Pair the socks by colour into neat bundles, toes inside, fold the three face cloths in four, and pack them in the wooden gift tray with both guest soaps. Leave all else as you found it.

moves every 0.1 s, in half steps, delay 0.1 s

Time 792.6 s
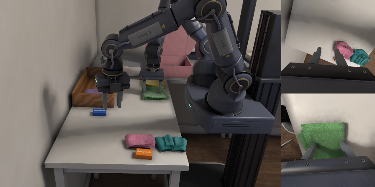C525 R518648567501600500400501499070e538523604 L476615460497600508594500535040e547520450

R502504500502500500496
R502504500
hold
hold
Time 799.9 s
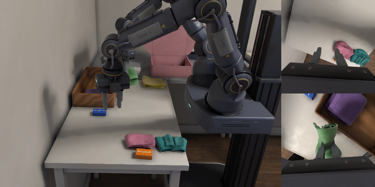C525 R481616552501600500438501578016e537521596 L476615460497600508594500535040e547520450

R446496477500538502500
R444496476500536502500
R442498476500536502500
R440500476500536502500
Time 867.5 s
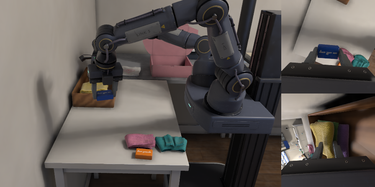C525 R444633561500563422500578563030e517574625 L468605463491596526594500533059e548522445

R502496511506500501500
R502496521510500502507
R503496525516500501500
R506496522522500500504
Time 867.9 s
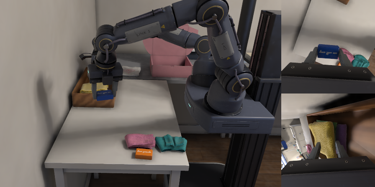C525 R444633563500567425499575567045e517572625 L468605463491596526594500533059e548522445

R509492514525500499500
R512488513527500499503
R514486511526500501500
R515486507526500501503
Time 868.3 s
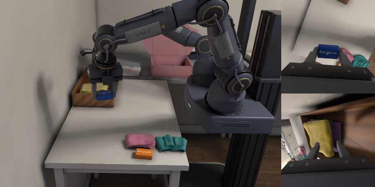C525 R445631566500579439499561579052e518564623 L468605463491596526594500533059e548522445

R515488507527500499500
R515488507527500499500
R515486505526500501500
R515486505526500501503e505468476
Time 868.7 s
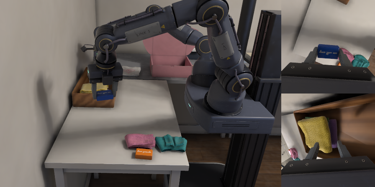C525 R448629568500589454499546589055e519554618 L468605463491596526594500533059e548522445

R515486505527500499500e503472476
R516488503525500499500
R512492502518500500500
R508494502510500500500
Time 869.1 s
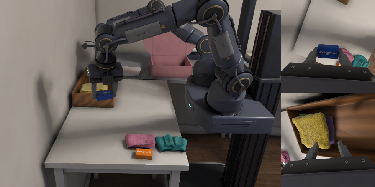C525 R451626569500596471499529596058e521547614 L468605463491596526594500533059e548522445

R506496501504500501500
R504498501502500500500
hold
hold
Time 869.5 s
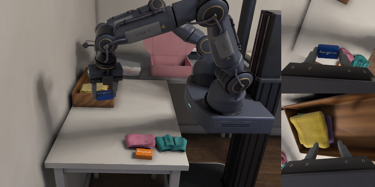C525 R451626569500597475500525597058e521545612 L468605463491596526594500533059e548522445

R502500500
R502502500
R504508503
R505512505
R505512505502500500500
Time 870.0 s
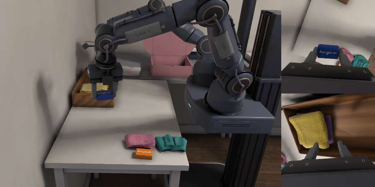C525 R452627569500597475500525597058e521546612 L468605463491596526594500533059e548522445

R505512505
R505514503
R505514505
R505514503500500498500
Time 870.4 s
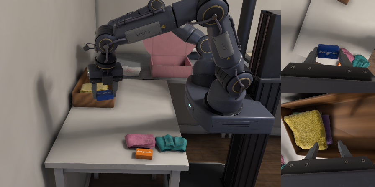C525 R452630570500597475499525597058e521546613 L468605463491596526594500533059e548522445

R505514503
R504514503
R504514503
R504514501
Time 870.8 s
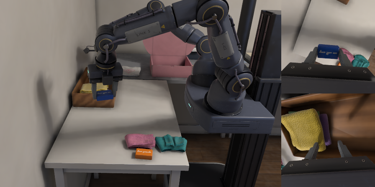C525 R453634571501597476500524597058e520547613 L468605463491596526594500533059e548522445

R504514501
R504514501
R504514499
R503510495
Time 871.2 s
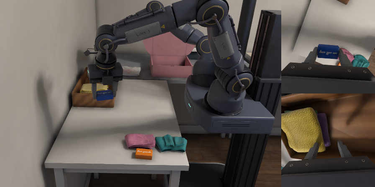C525 R453637571501597476500524597058e520549613 L468605463491596526594500533059e548522445

R502506490
R501502486
R501500486
R502500490
